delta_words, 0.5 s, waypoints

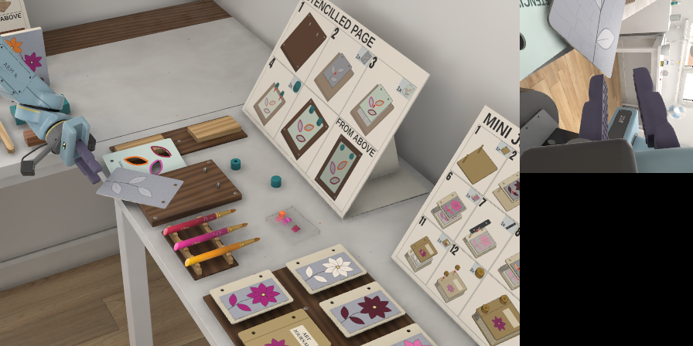R -297 907 1261, 62 35 -70, 23 -94 -27, 22. Camera 935, 1 58 82, 100 -2 0

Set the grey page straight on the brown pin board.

R right 9 down 16 near 15 cw 1 tipleft 1
